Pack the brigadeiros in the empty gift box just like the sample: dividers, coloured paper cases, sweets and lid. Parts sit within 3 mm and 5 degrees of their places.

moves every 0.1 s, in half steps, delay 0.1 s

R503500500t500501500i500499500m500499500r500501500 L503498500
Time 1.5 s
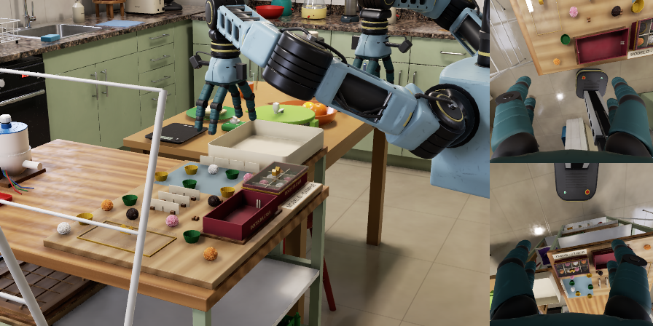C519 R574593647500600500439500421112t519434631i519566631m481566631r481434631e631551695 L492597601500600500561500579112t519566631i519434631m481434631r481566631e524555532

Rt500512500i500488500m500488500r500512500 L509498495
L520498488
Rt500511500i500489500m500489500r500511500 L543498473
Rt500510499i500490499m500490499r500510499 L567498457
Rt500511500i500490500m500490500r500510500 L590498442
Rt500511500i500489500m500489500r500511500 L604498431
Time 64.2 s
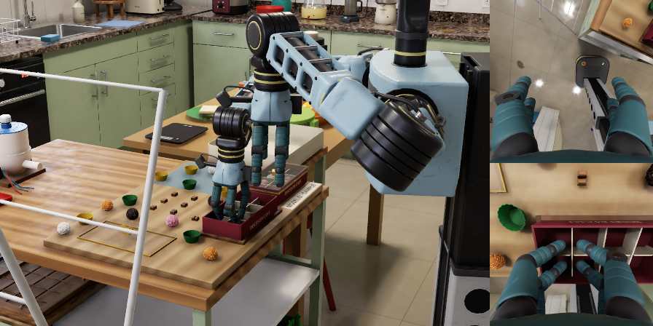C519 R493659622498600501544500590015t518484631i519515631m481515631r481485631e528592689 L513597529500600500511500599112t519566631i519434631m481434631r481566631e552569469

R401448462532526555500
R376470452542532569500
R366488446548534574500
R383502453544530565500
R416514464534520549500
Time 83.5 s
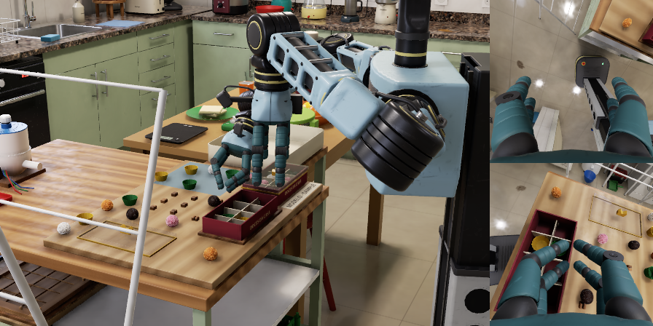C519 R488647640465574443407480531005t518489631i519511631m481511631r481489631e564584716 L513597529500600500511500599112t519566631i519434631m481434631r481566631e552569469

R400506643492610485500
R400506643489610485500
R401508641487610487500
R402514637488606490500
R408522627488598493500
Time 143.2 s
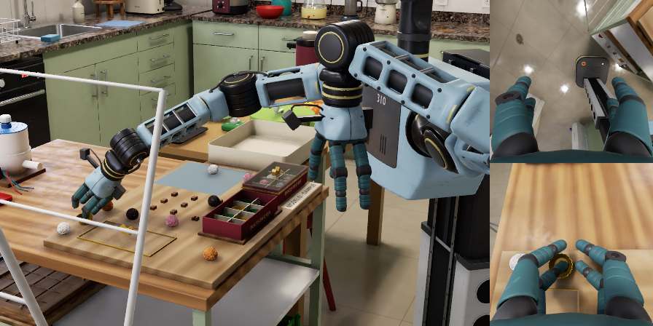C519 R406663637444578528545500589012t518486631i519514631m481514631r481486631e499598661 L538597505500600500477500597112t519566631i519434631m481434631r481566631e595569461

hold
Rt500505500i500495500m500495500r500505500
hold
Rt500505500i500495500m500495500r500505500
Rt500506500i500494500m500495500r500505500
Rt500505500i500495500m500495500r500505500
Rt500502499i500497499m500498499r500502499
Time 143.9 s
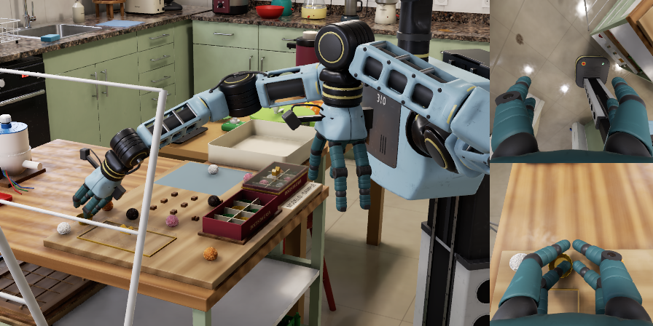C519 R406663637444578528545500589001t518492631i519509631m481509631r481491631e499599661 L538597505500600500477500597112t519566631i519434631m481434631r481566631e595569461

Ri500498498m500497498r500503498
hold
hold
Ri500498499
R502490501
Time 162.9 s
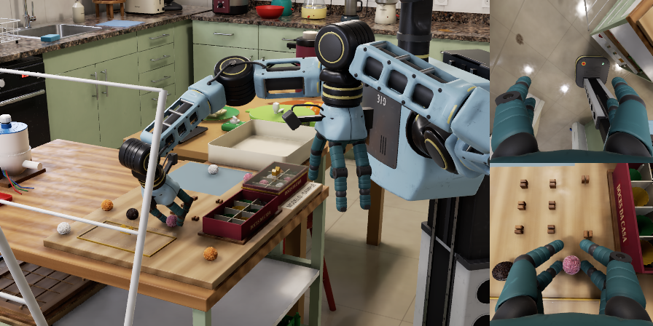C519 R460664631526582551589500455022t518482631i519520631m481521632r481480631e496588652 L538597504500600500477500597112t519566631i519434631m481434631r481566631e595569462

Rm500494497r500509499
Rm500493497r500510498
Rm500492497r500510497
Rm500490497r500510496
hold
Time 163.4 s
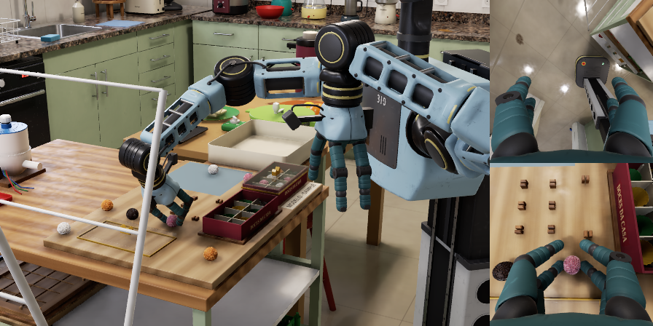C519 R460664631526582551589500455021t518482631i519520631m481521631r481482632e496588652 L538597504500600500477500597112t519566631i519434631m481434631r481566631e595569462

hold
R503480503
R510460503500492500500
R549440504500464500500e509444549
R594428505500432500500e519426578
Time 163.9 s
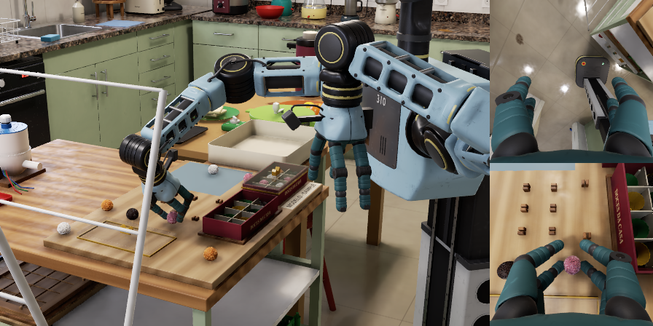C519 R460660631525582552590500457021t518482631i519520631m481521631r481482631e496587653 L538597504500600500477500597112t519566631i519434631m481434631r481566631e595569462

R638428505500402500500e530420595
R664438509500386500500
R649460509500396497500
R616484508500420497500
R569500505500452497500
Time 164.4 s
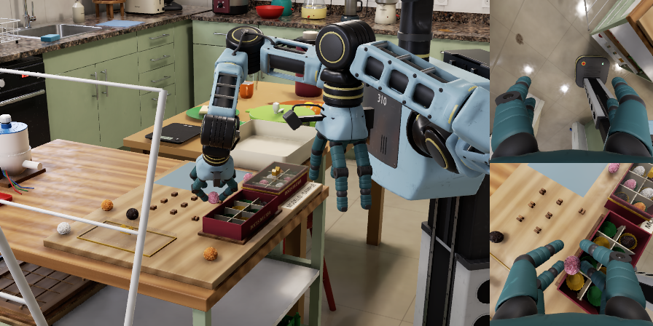C519 R485649632488582556598501520021t518482631i519520631m481521631r481482631e502574669 L538597505500600500477500597112t519566631i519434631m481434631r481566631e595569462

R534504502500476497500
hold
hold
hold
hold
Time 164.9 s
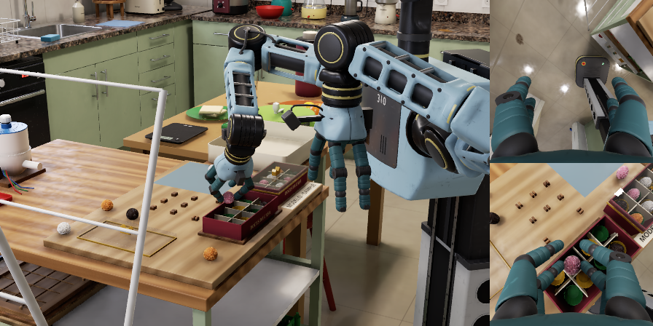C519 R490649632480582553594500535021t518482631i519520631m481521631r481482631e503573672 L538597504500600500477500597112t519566631i519434631m481434631r481566631e595569462

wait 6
R500500503
hold
hold
hold
R502506504
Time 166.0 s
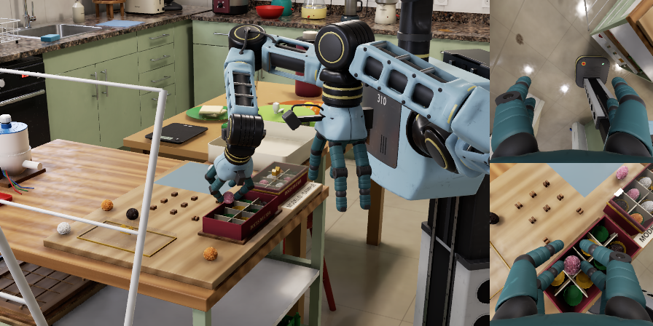C519 R490649632480582554594500535021t518482631i519520631m481521631r481482631e503573673 L538597504500600500477500597112t519566631i519434631m481434631r481566631e595569462

R502516504
R502530504
R502540504
R500538503
R502530501
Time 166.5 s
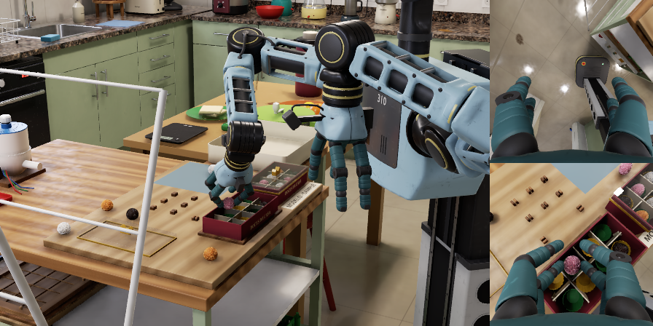C519 R490654633480582554594500535021t518482631i519520631m481521631r481482631e503575672 L538597504500600500477500597112t519566631i519434631m481434631r481566631e595569462

R502518501
hold
hold
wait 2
R502500501m500499500r500499500
Rm500499500r500499500
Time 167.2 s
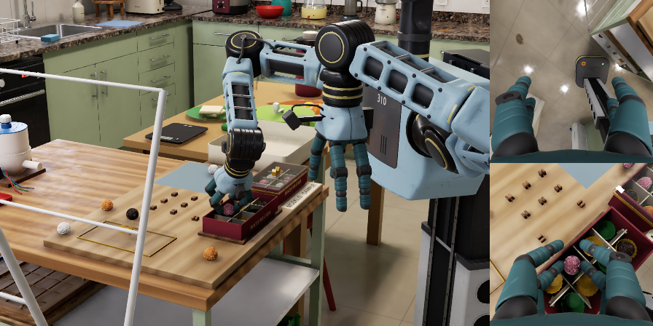C519 R490657633480582554594500535021t518482631i519520631m481521631r481482631e502577671 L538597504500600500477500597112t519566631i519434631m481434631r481566631e595569462

Rt500498500i500502500m500502500r500498500
Rt500497500i500503500m500503500r500499500
hold
Rt500498500m500501500r500497500
R502492501m500499500
R502478501t500499500r500498499
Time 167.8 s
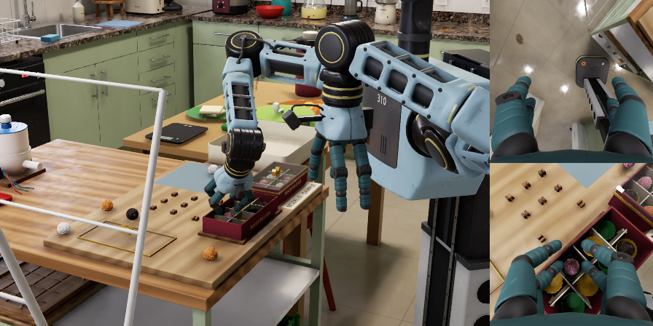C519 R490657633480582554594500535027t518479631i519522631m481524631r481479632e502577671 L538597504500600500477500597112t519566631i519434631m481434631r481566631e595569462

R500460487502490501500
R495446462502470501500
R487448424500440500500e489462457
R481462388500410500500e483466436
R476480363500390500500e482470425
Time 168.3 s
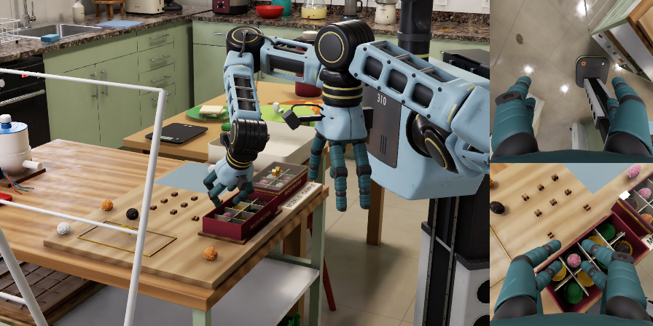C519 R489650628473582551588500547028t518478631i519523631m481522631r481478631e502573669 L538597505500600500477500597112t519566631i519434631m481434631r481566631e595569462

R474494349500378500500e485478428
R474504349500376500500e489484439
R473514353499378502500e491494454
R478522376499394502500e494500464
R484528409497422500500
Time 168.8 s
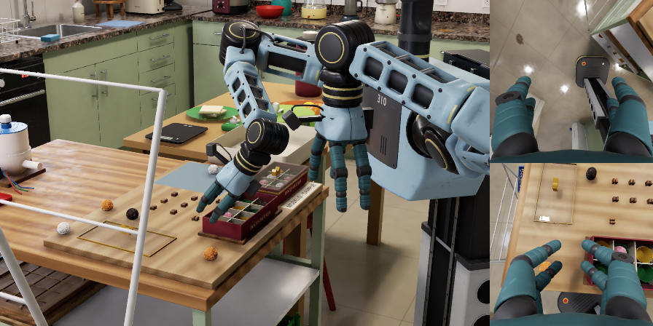C519 R483649599446582518530499595028t518478631i519523631m481522631r481477631e499568655 L538597504500600500477500597112t519566631i519434631m481434631r481566631e595569462

R491526445497452500500
R496518473497474500500
hold
hold
hold
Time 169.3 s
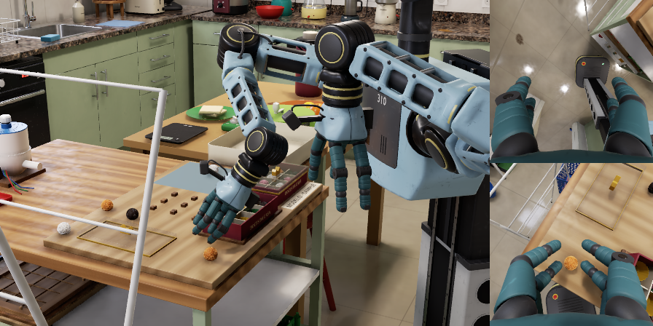C519 R481653586443582498495499600028t518478631i519523631m481522631r481477631e498570652 L538597504500600500477500597112t519566631i519434631m481434631r481566631e595569462

hold
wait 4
R502508501t500497500i500503500m500503500r500497500
R502520501
R502538501
R502550501
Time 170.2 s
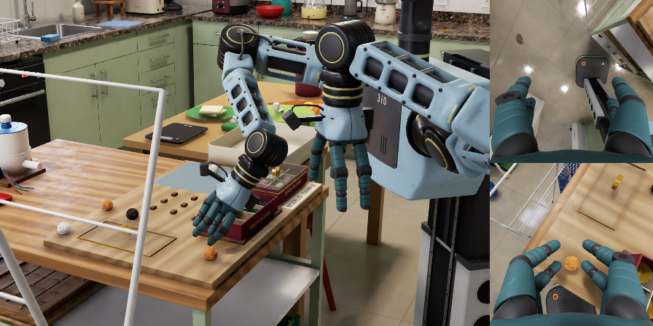C519 R481654586443582497494500600032t518476631i519524631m481524631r481476631e498570652 L538597504500600500477500597112t519566631i519434631m481434631r481566631e595569462

R502550501
R500542503
R503526503
hold
hold
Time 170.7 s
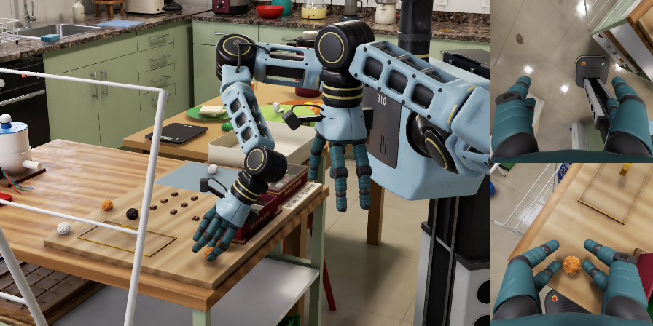C519 R480663586443582497494500600034t518475631i519525631m481525631r481475631e496576649 L538597504500600500477500597112t519566631i519434631m481434631r481566631e595569462

hold
hold
Rt500507500i500494500m500494500r500507500
hold
Rm500495500
Rt500502500
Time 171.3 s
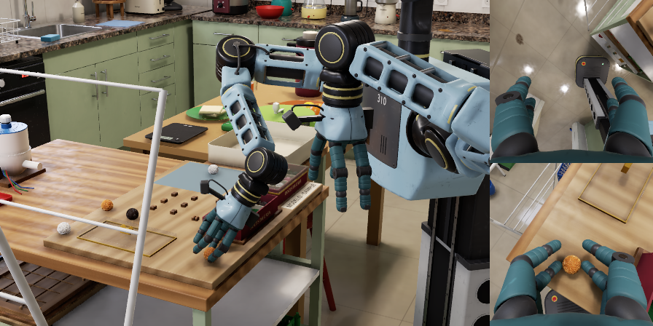C519 R481663586443582497494500600026t518480631i519522631m481522631r481479631e496576649 L538597504500600500477500597112t519566631i519434631m481434631r481566631e595569462

Rm500497500r500505500
R500500503m500495500r500507500
Rm500494500r500508500
Rm500493499r500509499
Rm500492498r500510498
Rm500490496r500510496
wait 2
R502484501
R503468505500494500500
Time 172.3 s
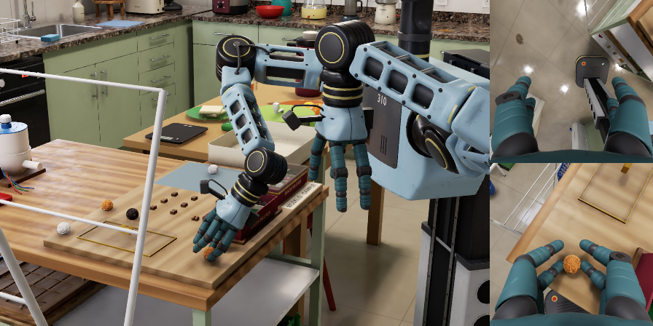C519 R481663586443582497494500600021t518482631i519520631m481521631r481481632e496576649 L538597504500600500477500597112t519566631i519434631m481434631r481566631e595569462

R510452519500468500500
R522446539500436500500
R531450557500404500500e559476676
R539458566500384500500e593516717
R542466569498374499500e624548717
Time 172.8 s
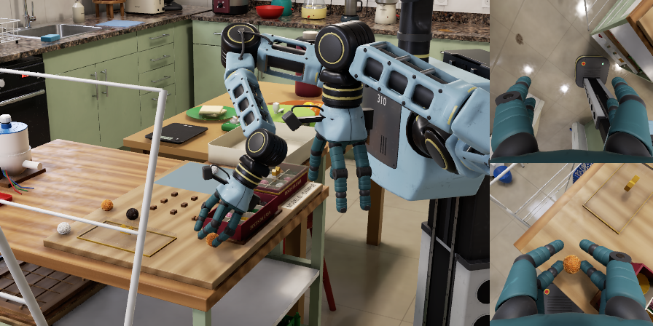C519 R483656590446582482468499595021t518482631i519520631m481521631r481481632e500570664 L538597504500600500477500597112t519566631i519434631m481434631r481566631e595569462

R540470567499374502500e637548683
R536472561496380502500e631542640
R532472552496388502500e607538594
R529474547494392501500e583544566
R529478550494388501500e552538535
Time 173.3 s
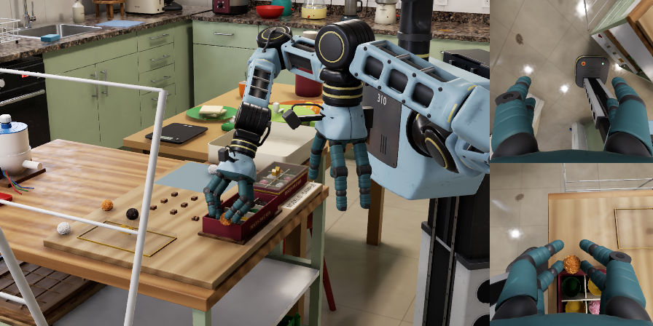C519 R491651602477584450409499541021t518482631i519519631m481521631r481481632e524578698 L538597505500600500477500597112t519566631i519434631m481434631r481566631e595569462

R529486550494390498500e524526518
R526496540494408498500
R521504528494434498500
R514506514497462497500
hold
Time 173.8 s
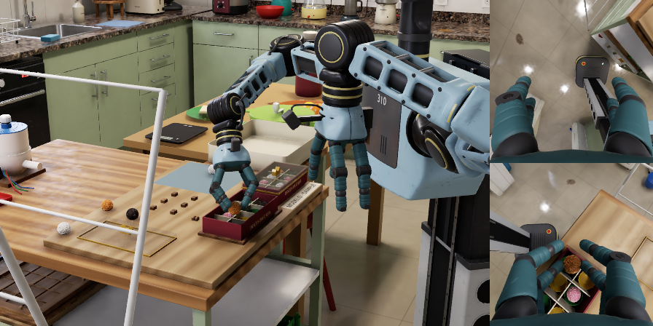C519 R497649611513582444403500477021t518482631i519519631m481521631r481481632e530583703 L538597505500600500477500597112t519566631i519434631m481434631r481566631e595569462

hold
hold
hold
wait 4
R502506501
R502514501
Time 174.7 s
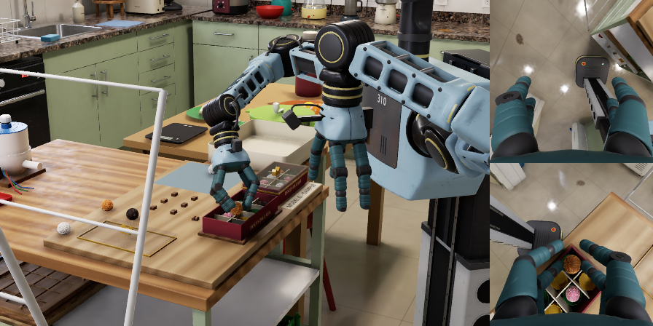C519 R498649612518582445405500469021t518482631i519519631m481521631r481481632e529583702 L538597505500600500477500597112t519566631i519434631m481434631r481566631e595569462

R502528501
R500538500
R502540501
R503532500
R503520500
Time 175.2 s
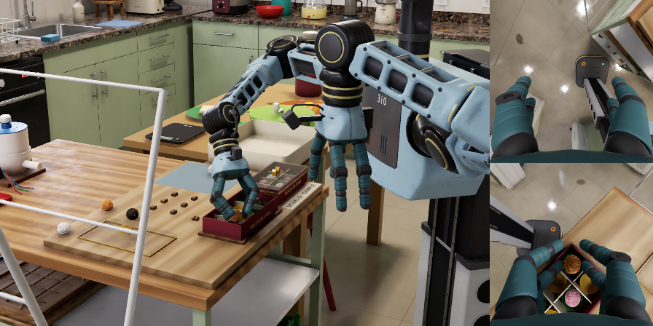C519 R497655612518582445405501469021t518482631i519519631m481521631r481481632e528584701 L538597505500600500477500597112t519566631i519434631m481434631r481566631e595569462

hold
hold
R502500501
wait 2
Rm500499500r500500499
Rm500499500r500499500
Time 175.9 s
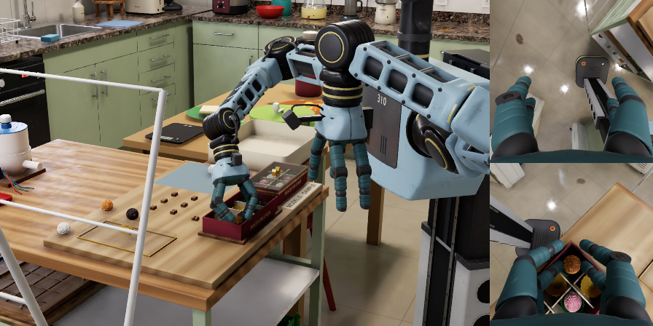C519 R497657612518582445405500469021t518482631i519519631m481521631r481481632e527584701 L538597505500600500477500597112t519566631i519434631m481434631r481566631e595569462

Rt500498500i500502500m500502500r500498500
Rt500496500i500503500m500503500r500498500
hold
Rt500498500
Rm500502500r500498500
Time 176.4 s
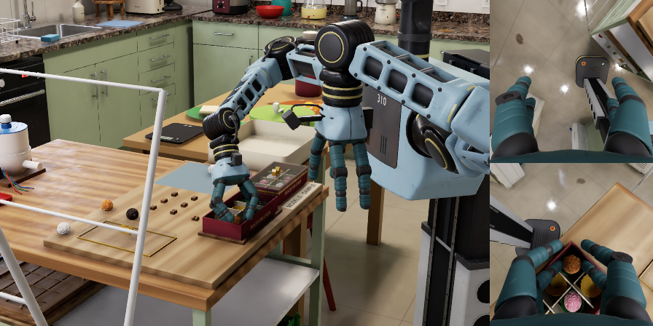C519 R497657612518582445405500469027t518479631i519522631m481522631r481479632e527584701 L538597505500600500477500597112t519566631i519434631m481434631r481566631e595569462

Rm500502500
R503490500m500503500
R503476500r500497500
R499460517502506501500m500503500
R493446543502516501500
R487448585500530500500m500499500
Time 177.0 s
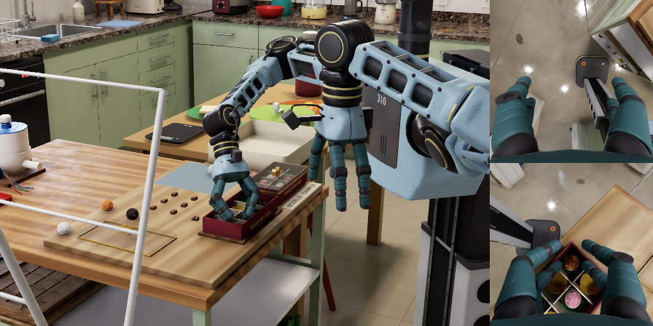C519 R497654612518582445405500470028t518478631i519522631m481524631r481477631e529584702 L538597505500600500477500597112t519566631i519434631m481434631r481566631e595569462

R480462624500544500500m500497500r500501500
R476478651500554500500
R473492667500560500500e652542530
R471498673500562500500
R471502673500562500500
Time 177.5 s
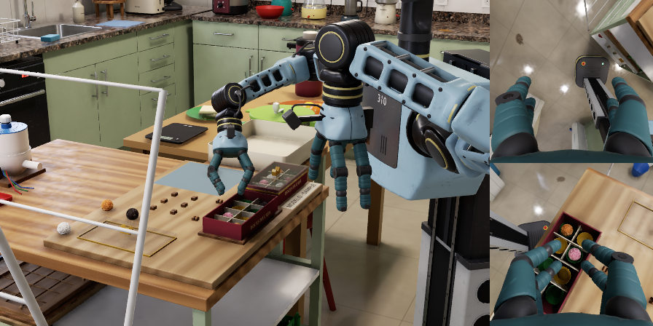C519 R493647635501582443400500498028t518478631i519522631m481523631r481477631e553589711 L538597505500600500477500597112t519566631i519434631m481434631r481566631e595569462

R474504673501562498500
R472504674501562498500e582520492
R472502674501562498500e567518491
R471502676502564501500e549514491
R472502674503564500500e535510492
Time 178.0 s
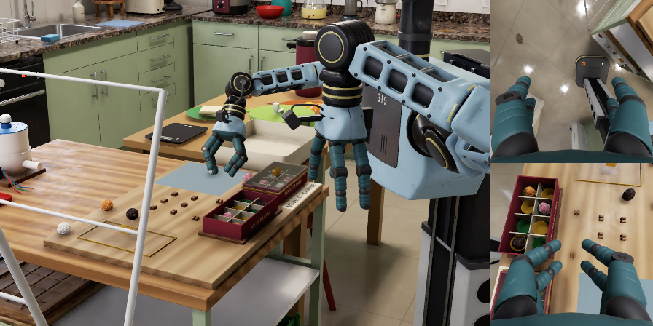C519 R486648669478582447408500539028t518478631i519522631m481522631r481477631e573594711 L538597505500600500477500597112t519566631i519434631m481434631r481566631e595569462

R471504673503564500500
R471506670503562500500
R471514663502560501500
R476522639502552501500e487502503
R484528601502538501500e489508501
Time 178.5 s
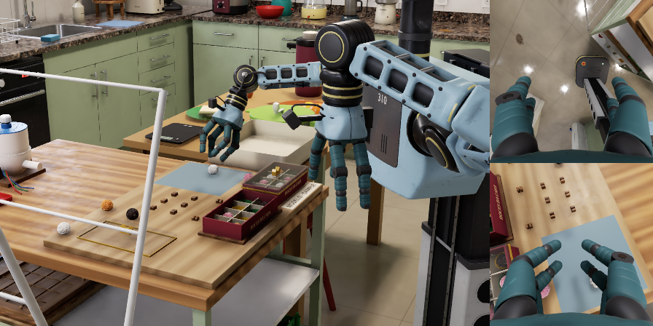C519 R479649702458582460432501573028t518478631i519522631m481522631r481477631e577595710 L538597505500600500477500597112t519566631i519434631m481434631r481566631e595569462

R492526563503524500500e489508501
R496518533e494502501
hold
hold
hold
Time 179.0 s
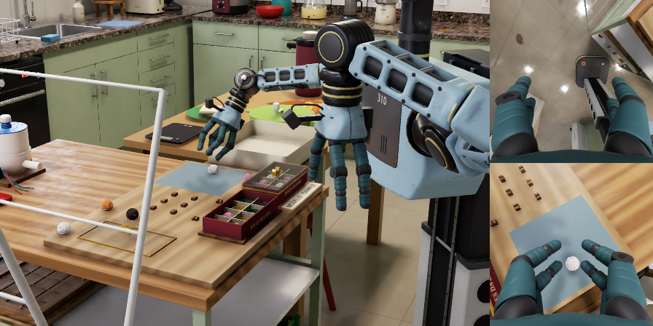C519 R477653716452582468445500584028t518478631i519522631m481522631r481477631e575596710 L538597505500600500477500597112t519566631i519434631m481434631r481566631e595569462

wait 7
R503498497
hold
hold
hold
R501506498t500497500i500503500m500503500r500497500
R501518498
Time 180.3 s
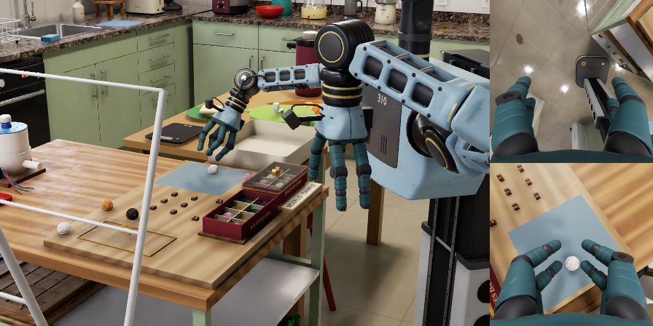C519 R477653716452582469445500584028t518478631i519522631m481522631r481477631e575596710 L538597505500600500477500597112t519566631i519434631m481434631r481566631e595569462

R501536498t500497500
R501548498
R501550498
R501540498
R503526500
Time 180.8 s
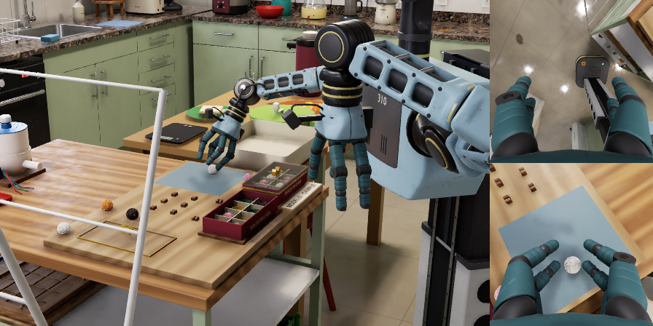C519 R477661716452582469445500584034t518475631i519525631m481525631r481474631e574596710 L538597505500600500477500597112t519566631i519434631m481434631r481566631e595569462

hold
hold
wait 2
Rt500507500i500494500m500494500r500507500
hold
Rm500495500
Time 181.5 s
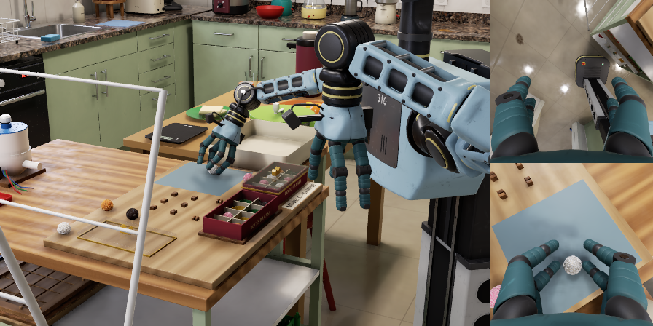C519 R477663716452582469445500584032t518476631i519525631m481525631r481475631e573597710 L538597505500600500477500597112t519566631i519434631m481434631r481566631e595569462

hold
Rm500497500r500505499
Rm500495499r500507498
Rm500494499r500509497
Rm500492498r500510497
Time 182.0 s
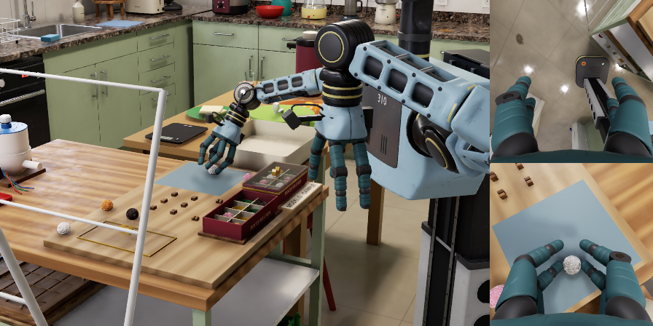C519 R477663716452582469445500584021t518482631i519519631m481521632r481480632e573597710 L538597505500600500477500597112t519566631i519434631m481434631r481566631e595569462

Rm500491497r500510496
Rm500490497r500511496
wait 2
R503480497500502500500
R502464491500508500500
R504452467500538500500e546486494
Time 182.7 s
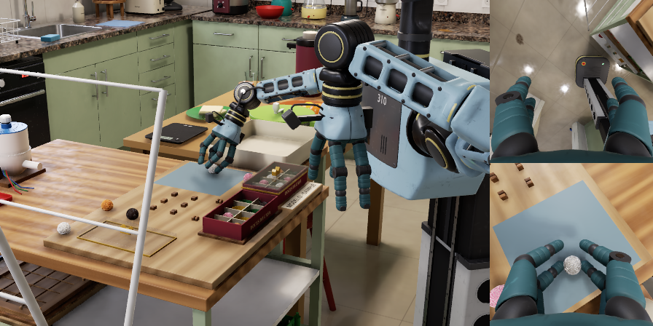C519 R477662716452582469446500584021t518482631i519519631m481521632r481482631e573596710 L538597505500600500477500597112t519566631i519434631m481434631r481566631e595569462

R505452437500572500500e560468493
R506458414500596500500e555460493
R505464400499604502500e532474496
R504470389499610504500e497500500
R506474377499620504500e448518509
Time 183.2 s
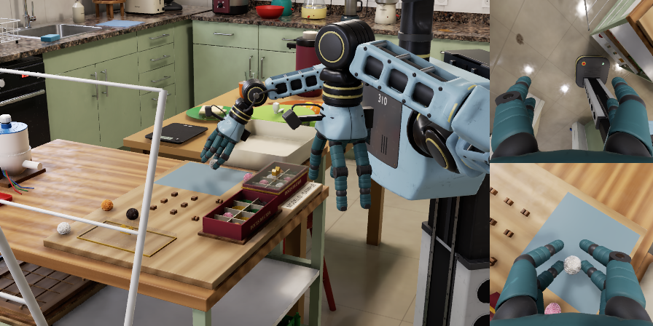C519 R478655703445584497494499600021t518482631i519519631m481521632r481482631e582591709 L538597505500600500477500597112t519566631i519434631m481434631r481566631e595569462

R509472364501628506500e385518516
R521468349502630507500e312494511
R534464336504622508500
R554464332505604507500
R565470333507586504500
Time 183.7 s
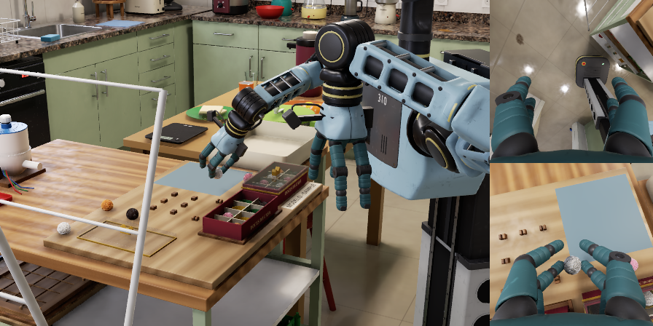C519 R481651675460584537569501573021t518482631i519519631m481521632r481482631e558592711 L538597505500600500477500597112t519566631i519434631m481434631r481566631e595569462

R574478338506570499500e268416375
R573488353504556498500
R559502385501540498500
R541512422501526498500
R524512458500516497500
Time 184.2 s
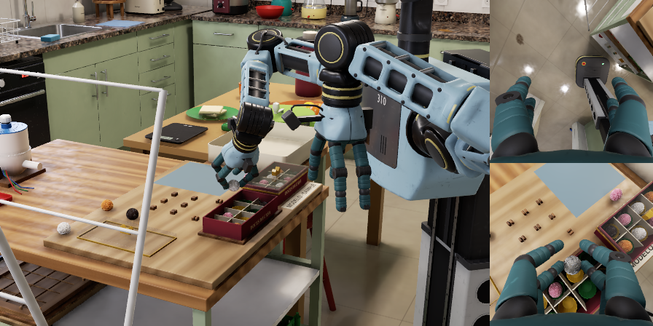C519 R494648646477582553592501539021t518482631i519519631m481521632r481482631e515578691 L538597504500600500477500597112t519566631i519434631m481434631r481566631e595569462

hold
hold
hold
hold
hold
hold
